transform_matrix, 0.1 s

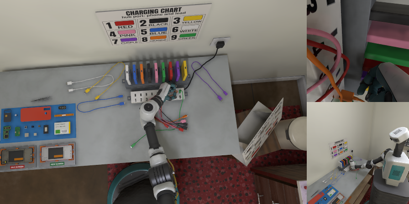R 567 -479 884, -25 -81 -53, 94 -33 6, 5, tips 17 32 106, 18 61 107, 7 43 73, -10 40 64, -21 39 58. Base. Camera 368 -270 2091, 16 -6 -99, -41 -91 -1
matrix: 0.223 0.942 -0.252 0.567 0.482 -0.331 -0.811 -0.479 -0.847 0.059 -0.528 0.884; gripper: 0.005; thumb: 0.017 0.032 0.106; index: 0.018 0.061 0.107; middle: 0.007 0.043 0.073; ring: -0.010 0.040 0.064; little: -0.021 0.039 0.058
base: 0.000 0.000 0.000

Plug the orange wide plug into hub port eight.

matrix: 0.224 0.942 -0.252 0.567 0.480 -0.331 -0.812 -0.480 -0.848 0.061 -0.527 0.885; gripper: 0.007; thumb: 0.018 0.031 0.106; index: 0.018 0.063 0.107; middle: 0.007 0.043 0.075; ring: -0.010 0.040 0.066; little: -0.021 0.039 0.060
